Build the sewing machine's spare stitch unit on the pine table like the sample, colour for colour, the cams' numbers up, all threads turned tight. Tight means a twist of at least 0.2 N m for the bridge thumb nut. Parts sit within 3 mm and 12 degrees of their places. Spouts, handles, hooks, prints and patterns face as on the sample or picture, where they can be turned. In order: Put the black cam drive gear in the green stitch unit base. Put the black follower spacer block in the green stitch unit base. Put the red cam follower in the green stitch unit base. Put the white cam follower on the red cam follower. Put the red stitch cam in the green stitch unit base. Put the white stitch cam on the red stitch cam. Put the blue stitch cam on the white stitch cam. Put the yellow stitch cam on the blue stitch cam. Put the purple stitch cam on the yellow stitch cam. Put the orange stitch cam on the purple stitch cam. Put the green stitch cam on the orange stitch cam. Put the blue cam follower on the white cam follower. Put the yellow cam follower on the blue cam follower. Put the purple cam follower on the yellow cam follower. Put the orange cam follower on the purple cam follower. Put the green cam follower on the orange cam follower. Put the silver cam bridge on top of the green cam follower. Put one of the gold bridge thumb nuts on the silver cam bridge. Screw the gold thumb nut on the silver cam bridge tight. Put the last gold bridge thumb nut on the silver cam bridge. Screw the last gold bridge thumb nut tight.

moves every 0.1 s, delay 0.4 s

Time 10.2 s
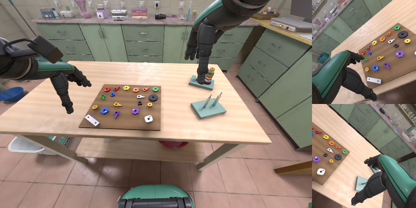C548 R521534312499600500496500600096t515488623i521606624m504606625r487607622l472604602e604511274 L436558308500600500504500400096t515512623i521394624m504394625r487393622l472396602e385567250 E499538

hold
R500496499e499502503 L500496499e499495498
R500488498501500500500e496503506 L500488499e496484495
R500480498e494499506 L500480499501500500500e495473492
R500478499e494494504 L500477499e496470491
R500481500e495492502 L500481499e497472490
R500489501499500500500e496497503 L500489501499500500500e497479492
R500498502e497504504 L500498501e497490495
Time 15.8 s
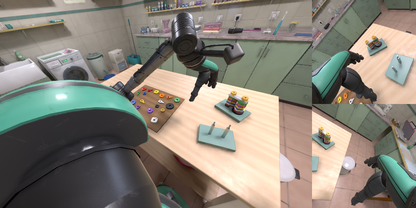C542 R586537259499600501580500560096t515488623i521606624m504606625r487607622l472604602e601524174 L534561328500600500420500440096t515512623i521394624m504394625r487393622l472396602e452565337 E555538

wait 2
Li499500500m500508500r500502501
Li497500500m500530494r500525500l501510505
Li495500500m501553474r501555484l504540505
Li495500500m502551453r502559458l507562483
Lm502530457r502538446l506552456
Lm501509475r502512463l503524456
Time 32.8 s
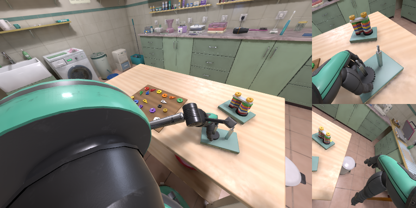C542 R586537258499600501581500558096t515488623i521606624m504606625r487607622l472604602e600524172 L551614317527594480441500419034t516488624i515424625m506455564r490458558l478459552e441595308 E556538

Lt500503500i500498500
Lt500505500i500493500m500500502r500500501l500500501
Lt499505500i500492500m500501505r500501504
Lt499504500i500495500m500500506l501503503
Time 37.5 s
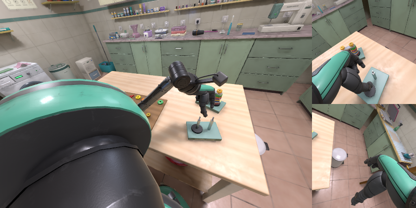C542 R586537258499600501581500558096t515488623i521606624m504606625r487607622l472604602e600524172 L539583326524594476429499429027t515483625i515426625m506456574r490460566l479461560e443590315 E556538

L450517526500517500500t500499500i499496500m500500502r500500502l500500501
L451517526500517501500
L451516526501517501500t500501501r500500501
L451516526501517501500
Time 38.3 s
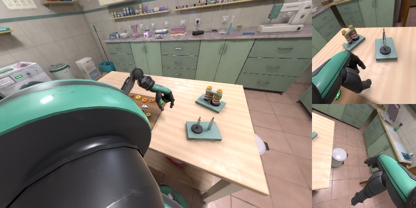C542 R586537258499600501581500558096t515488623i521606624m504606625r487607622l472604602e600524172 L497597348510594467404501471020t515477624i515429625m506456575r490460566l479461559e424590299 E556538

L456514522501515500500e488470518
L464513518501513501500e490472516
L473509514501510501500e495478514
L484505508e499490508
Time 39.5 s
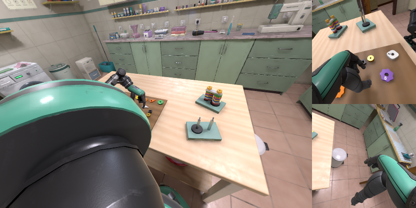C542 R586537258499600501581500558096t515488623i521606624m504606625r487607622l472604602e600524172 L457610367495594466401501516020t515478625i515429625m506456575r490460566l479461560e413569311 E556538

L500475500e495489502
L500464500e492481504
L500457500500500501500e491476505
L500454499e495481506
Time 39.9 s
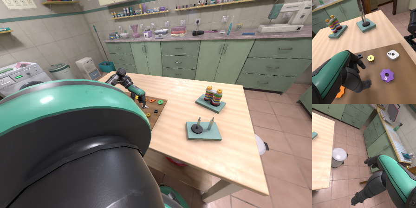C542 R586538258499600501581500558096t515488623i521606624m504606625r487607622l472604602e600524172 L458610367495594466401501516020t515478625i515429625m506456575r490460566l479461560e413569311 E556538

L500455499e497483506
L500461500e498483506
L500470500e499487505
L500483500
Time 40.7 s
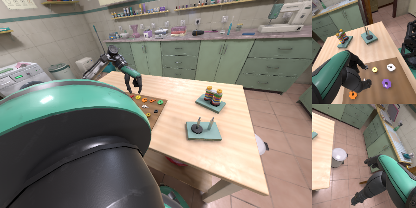C542 R586537258499600501581500558096t515488623i521606624m504606625r487607622l472604602e600524172 L457579367495594467401500516020t515478625i515429625m506456575r490460566l479461560e409555315 E556538

L501500500
L504500500500501499500
L509501500500502499500
L515501500500503499500e506502506
L520501500500504499500e508502508
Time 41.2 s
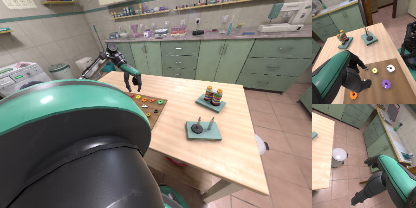C542 R586537258499600501581500558096t515488623i521606624m504606625r487607622l472604602e600524172 L457578366495594466401500516020t515478625i515429625m506456575r490460566l479461560e409555315 E556538

L524501499501504498500e509503509
L528501499501505498500e510501510
L531499498501506498500e512500512
L534498497502506498500e514499514
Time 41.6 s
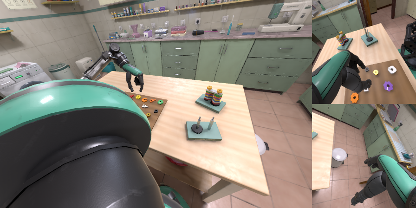C542 R586537258499600501581500558096t515488623i521606624m504606625r487607622l472604602e600524172 L461578367495594466402501519020t515478625i515429625m506456575r490460566l479461560e411555317 E556538

L536497496502507498500e514498513
L537496495503507498500e515496514
L537494495503507499500e515493514
L536493494504507499500e515490514
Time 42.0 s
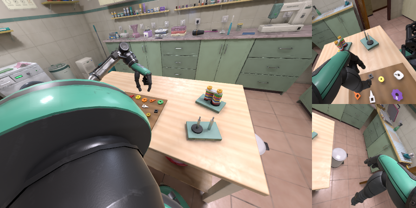C542 R586537258499600501581500558096t515488623i521606624m504606625r487607622l472604602e600524172 L473579366494595468404503527020t515478625i515429625m506456575r490460566l479461560e415555322 E556538

L534492493505506500500e514488513
L531491493505506500500e513485512
L528491493505505501500e511483510
L524490495506503501500e509482508
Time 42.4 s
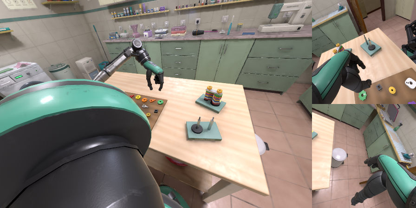C542 R586537258500600501581500558096t515488623i521606624m504606625r487607622l472604602e600524172 L489577365492596472407503537020t515478625i515429625m506456575r490460566l479461560e421553328 E556538

L519490496507502501500e507483506
L513491498507501502500e503481503
L508492500506499502500e500479501
L503493502506498502500e498478500
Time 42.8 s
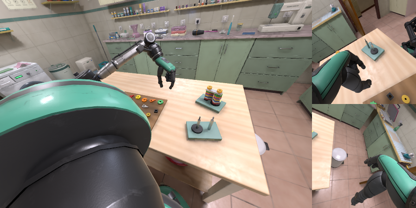C542 R586537258499600501581500558096t515488623i521606624m504606625r487607622l472604602e600524172 L502574363489597480411499545020t515478625i515429625m506456575r490460566l479461560e427546333 E556538

L498495505506496502500
Re500500500 L493495507506494502500
L487496508505493501500e486481490
L482500509503491501500e486507491
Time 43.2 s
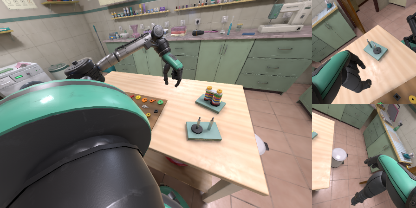C542 R586537258499600501581500558096t515488623i521606624m504606625r487607622l472604602e600524172 L508570362485598490412491546020t515478625i515429625m506456575r490460566l479461560e429537335 E556538

L484496511503491499500e483504489
L479500510503490499500e482493486
L477503507501490499500e483494486
L477504506500490498500e483499486
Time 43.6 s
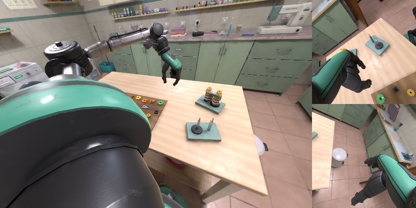C542 R587539258499600500581500558096t515488623i521606624m504606625r487607622l472604602e601525173 L505569365482598496409485538020t515478625i515429625m506456575r490460566l479461560e426525333 E556538

L479505506500490497500e483500485
L480508505499490497500e484501485
L481509503498490497500e485505486
L483508501498491496500e486507487
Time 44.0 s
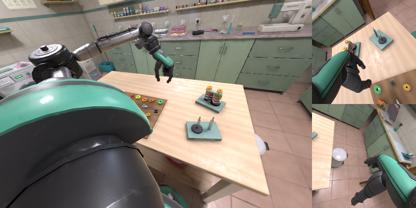C542 R586537258499600501581500558096t515488623i521606624m504606625r487607622l472604602e600524172 L497568369484599497404485524020t515478625i515429625m506456575r490460566l479461560e418524327 E556538

L485509500498492496500e488507488
L487510500497493496500e490509490
L490509500497494496500e492509492
L492507499498495497500e493506492
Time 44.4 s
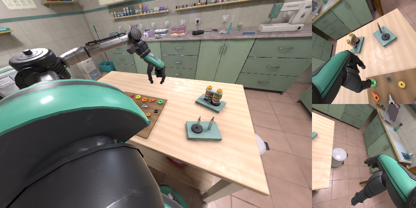C542 R586537258499600501581500558096t515488623i521606624m504606625r487607622l472604602e600524172 L488571370489599494401490510020t515478625i515429625m506456575r490460566l479461560e411525320 E556538

L494507498498496497500e494505493
L496505498499497498500e496505495
L498503499499498499500e497503496
L499502500
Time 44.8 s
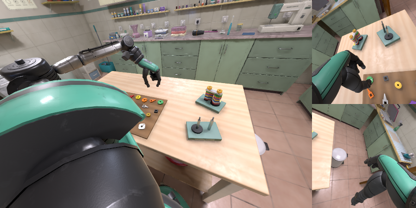C542 R586537258499600501581500558096t515488623i521606624m504606625r487607622l472604602e600524172 L483576371497599489400497499020t515478625i515429625m506456575r490460566l479461560e406529315 E556538

hold
hold
hold
L500511498498502499500
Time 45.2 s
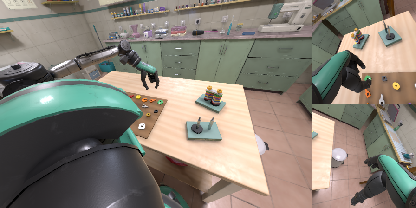C542 R586537258499600501581500558096t515488623i521606624m504606625r487607622l472604602e600524172 L481578370500599487400500494020t515478625i515429625m506456575r490460566l479461560e405530313 E556538

L500524497496505499500
L500536497493507500500
L500542496492508500500
L500545495491509501500
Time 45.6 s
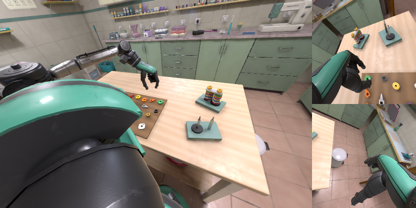C542 R586537258499600501581500558096t515488623i521606624m504606625r487607622l472604602e600524172 L481578370500599487400500494020t515478625i515429625m506456575r490460566l479461560e404530313 E556538

L500544495492509501500
L501538496493508501500
L500530497495506501500
L500517498497503500500
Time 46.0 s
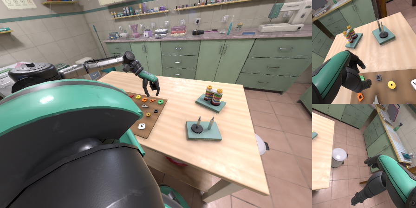C542 R586537258499600501581500558096t515488623i521606624m504606625r487607622l472604602e600524172 L481592368500597478400500504020t515478625i515429625m506456575r490460566l479461560e408532317 E556538

hold
hold
hold
hold
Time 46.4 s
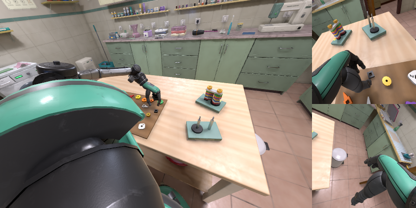C542 R586537258499600501581500558096t515488623i521606624m504606625r487607622l472604602e600524172 L481608366495594467401500515020t515478625i515429625m506456575r490460566l479461560e415534325 E556538

L503506496500501501500
L506512493500502501500
L506515493
L503514496
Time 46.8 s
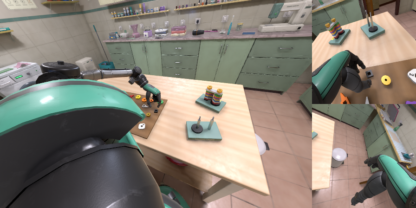C542 R586537258499600501581500558096t515488623i521606624m504606625r487607622l472604602e600524172 L481610366495594467401501516020t515478625i515429625m506456575r490460566l479461560e416535326 E556538

L501510499
L500506500
hold
hold
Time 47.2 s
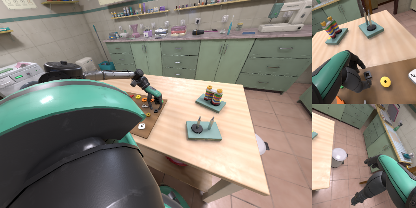C542 R586537258499600501581500558096t515488623i521606624m504606625r487607622l472604602e600524172 L483614364494594467402500518020t515478625i515429625m506456575r490460566l479461560e417535327 E556538

Lt500496500i500502501
Lt500494500i500504501
Li500505500
Lt500494500i501508500
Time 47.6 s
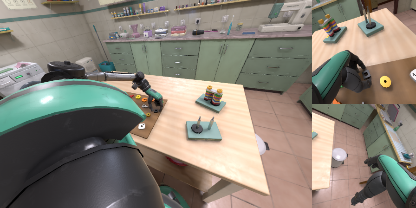C542 R586537258499600501581500558096t515488623i521606624m504606625r487607622l472604602e600524172 L483617363494594467402500518020t515478625i515429625m506456575r490460566l479461560e418536328 E556538

L499501500t500495500i501508500
Lt500495500i501507500
Li500506499
Lt500495498i500507498m500500499r500500499
Lt500492497i501508497m500500497r500500497l500500497
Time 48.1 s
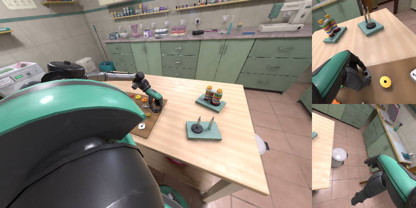C542 R586537258499600501581500558096t515488623i521606624m504606625r487607622l472604602e600524172 L483617363494594467402500518013t515472625i515433626m506456575r490460566l479461560e418536328 E556538

Ll501500497
Lt500490498i501508498m500500497r500500497
Lm500500497r500500497l501499498
hold
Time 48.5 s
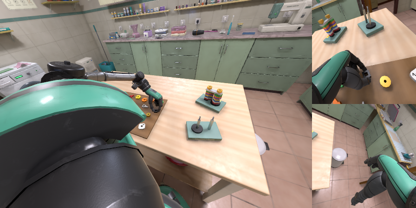C542 R586537258499600501581500558096t515488623i521606624m504606625r487607622l472604602e600524173 L483617364494594467402500518009t516471625i515438626m506456575r490460566l479461560e418536328 E556538

L501499500m500500497r500500497l500500498
L503487498500502500500m500500497r500499498l500500498
L508474495500505500500t500492498m500500497r500499498
L522469486500514500500t500493498i501507498
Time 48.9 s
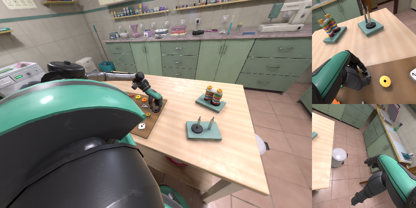C542 R586537258499600501581500558096t515488623i521606624m504606625r487607622l472604602e600524172 L483617363494594467402500518009t515471625i515438626m506456571r490460562l479460556e418536328 E556538

L537472477500523500500r500499500
L546475472500528500500m500500501l500500501
L549475470499530500500t501493499
L549475470499531500500
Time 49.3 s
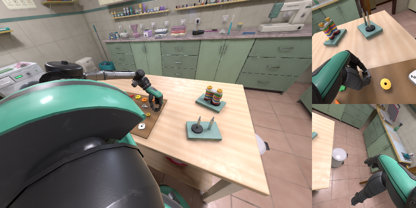C542 R586537258499600501581500558096t515488623i521606624m504606625r487607622l472604602e600524172 L485611362493594467402500521009t515471625i515438626m507456567r490459560l479460554e417535327 E556538

L549475469500530500500e549502522
L549475468500530500500
L549475469500530500500
L548478469499530500500
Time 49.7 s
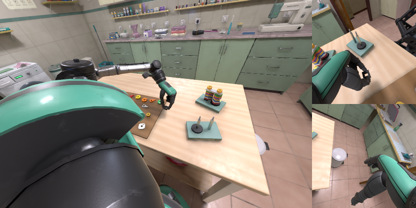C542 R586537258499600501581500558096t515488623i521606624m504606625r487607622l472604602e600524172 L502600352481594472417500556009t515471625i515438626m507456567r490459560l478460554e428537334 E556538

L548481469499530500500
L546489469500529500500e569497498
L543496471500528500500e565497491
L535504476500523499500e553500488
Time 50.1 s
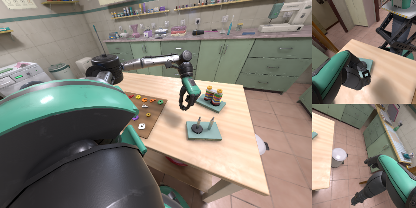C542 R586537258500600501581500558096t515488623i521606624m504606625r487607622l472604602e600524172 L523590339470594484451500587009t515471625i515438626m507456568r490459560l478460554e451538343 E556538

L526509482500516499500
L513508490500508500500
L503503497500503500500
hold
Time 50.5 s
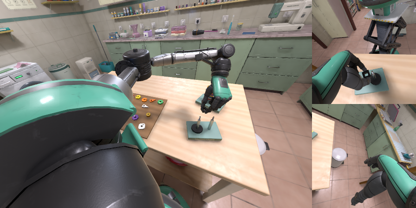C542 R586537258499600501581500558096t515488623i521606624m504606625r487607622l472604602e600524172 L542584327466594497492500600009t515471625i515438626m507456568r490459560l478460554e479537343 E556538

hold
L501502501
L501506501
L500513501
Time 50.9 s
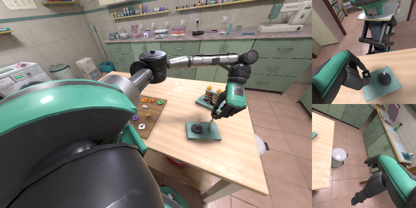C542 R586538258499600501581500558096t515488623i521606624m504606625r487607622l472604602e600524172 L550588323466594502508500600009t515471625i515438626m507456568r490459560l478460554e490538340 E556538

L500518501
L500516500
L500513499
L500517500
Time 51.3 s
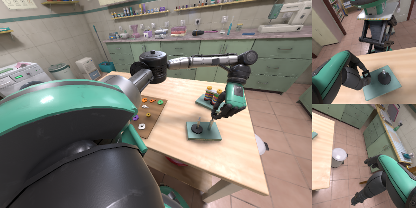C542 R586538258499600501581500558096t515488623i521606624m504606625r487607622l472604602e600524172 L550589323466594502507500600009t515471625i515438626m507456568r490459560l478460554e490539340 E556538

L499523500
L500525500e503507498
L500525500
L500524500
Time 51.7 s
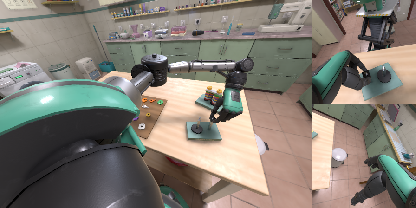C542 R586538258499600501581500558096t515488623i521606624m504606625r487607622l472604602e600524172 L550596323466594502507500600009t515471625i515438626m507456568r490459560l478460554e491542339 E556538

L500524500
L500517500
L500508500t500495499i501505499r500500501
L500502500t500498500i500502500r500500501
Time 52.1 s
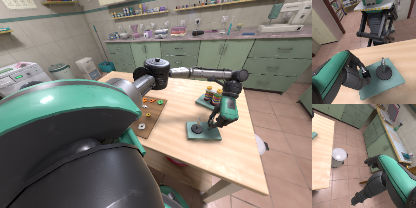C542 R586537258499600501581500558096t515488623i521606624m504606625r487607622l472604602e600524172 L550606323466594502507501600009t515471625i515438626m507456568r490459560l478460554e492545338 E556538

Lt500501500i500499500r500500499
Lt500501500r500500499
Lt500502500i500498500
Lt500503500i499498500
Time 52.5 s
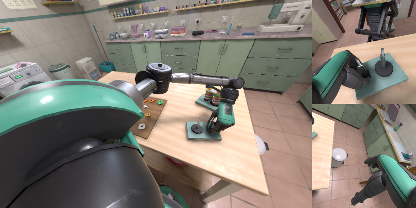C542 R586537258499600501581500558096t515488623i521606624m504606625r487607622l472604602e600524172 L550613323466594502507501600009t515471625i515438626m507456568r490459560l478460555e493549337 E556538

Lt500505499i499494499m500500501r500500501l500500501
Li500494499m500500502r500501503l500500502
Lt500502499r500502503
Li500498500m500500502r500502503l500500502
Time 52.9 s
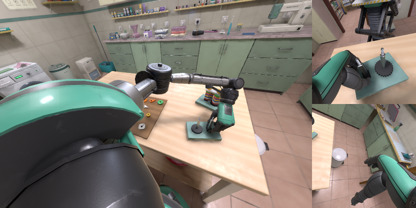C542 R586537258499600501581500558096t515488623i521606624m504606625r487607622l472604602e600524172 L550614323466594502507500600012t515473625i515436626m507456568r490459560l478460555e493549337 E556538

Lm500500502r500500502l500500502
Lr499499503
Li500501500m499500502l501501502
Lm499500502r500500502
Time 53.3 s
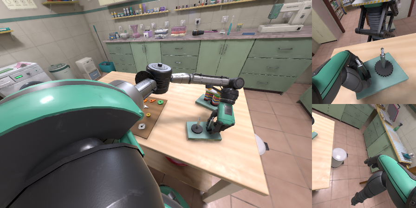C542 R586537258499600501581500558096t515488623i521606624m504606625r487607622l472604602e600524172 L550613323466594502507500600019t515477624i515430625m507456569r491460562l478460556e493549337 E556538

hold
L500498500m500500502
L500486500
L500471500
L499457500m500500501e495480506
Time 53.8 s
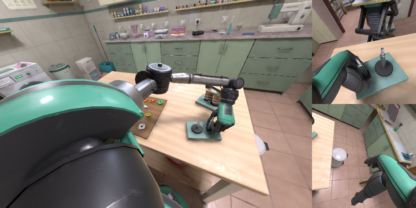C542 R586537258499600501581500558096t515488623i521606624m504606625r487607622l472604602e600524172 L550613323466594502507500600019t515477624i515430625m506456572r490460566l479461559e493549337 E556538

L498449500500499500500
L491453506500493500500
L483463512500485500500t500501500i500499500
L474480519500477500500
